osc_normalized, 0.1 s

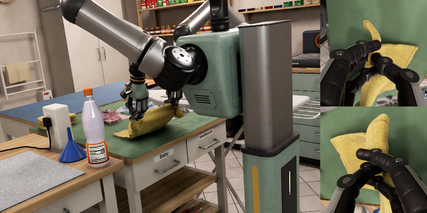R 419 -122 988, 29 0 -96, -93 24 -28, 0, tips 0 10 139, 23 -15 139, 0 22 152, -23 -14 138. L 404 119 992, 27 -1 -96, 96 8 27, 0, tips 0 4 144, 23 1 144, 0 -13 148, -23 6 144. Base. Camera -607 1011 1347, 68 -70 -24, -73 -67 -10

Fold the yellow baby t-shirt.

[-0.027, 0.014, 0.075, 0.013, 0.013, -0.011, 1.00, 0.000, 0.000, 0.000, 0.000, 0.000, 0.000, 0.000, 0.000, 0.000, 0.000, 0.000, 0.000, -0.025, 0.011, 0.084, 0.005, 0.021, -0.008, 1.00, 0.000, 0.000, 0.000, 0.000, 0.000, 0.000, 0.000, 0.000, 0.000, 0.000, 0.000, 0.000, 0.000, 0.000, 0.000]
